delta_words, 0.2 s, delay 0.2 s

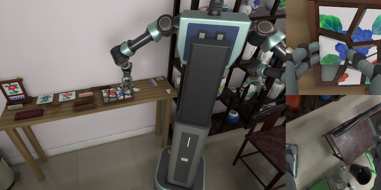R 781 738 1061, 38 87 30, 92 -34 -18, 126, tips 0 -75 146, 12 74 147, -12 74 147. L -141 904 1278, -6 100 -2, -96 -7 -29, 43, tips 0 31 145, 12 -30 147, -12 -30 147. Base. Camera 946, 0 60 80, 100 0 0

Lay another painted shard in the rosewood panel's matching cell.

R right 0 L down 3 open 5t500503500i500497500m500497500 B500500500
